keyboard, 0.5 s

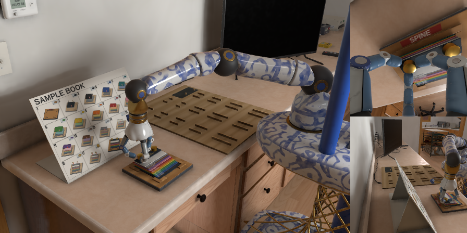R -118 684 1038, 0 100 0, 100 0 -7, 27, tips 0 -22 132, 19 11 133, -19 10 133. Base. Camera 1492, 0 45 89, 100 -1 0

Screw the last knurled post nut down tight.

> e3 x10 thumb 0 5 1 index -4 -2 0 middle 5 -2 0
